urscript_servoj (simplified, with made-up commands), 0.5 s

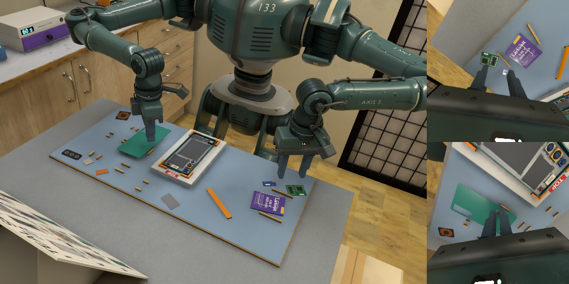R joints 78 37 -85 113 -101 92 -61, 401 -113 56, 1 0 -100, 69 73 0, 9. L joints 84 68 -90 127 85 -87 -87, 354 265 71, 0 0 -100, 56 -83 0, 42. Torso joints 438. Base. Camera 996 342 616, -72 -33 -61, -46 88 8
right: servoj([1.3537, 0.6376, -1.4809, 1.9650, -1.7550, 1.6018, -1.0670])
right: rq_move(233)
left: servoj([1.4667, 1.1937, -1.5787, 2.2130, 1.4820, -1.5117, -1.5224])
left: rq_move(157)
set_torso([0.438])
set_base([0.000, 0.000, 0.0000])

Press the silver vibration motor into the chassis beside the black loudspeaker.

right: servoj([1.3644, 0.3257, -1.5430, 2.0337, -1.7608, 1.6258, -1.3235])
right: rq_move(234)
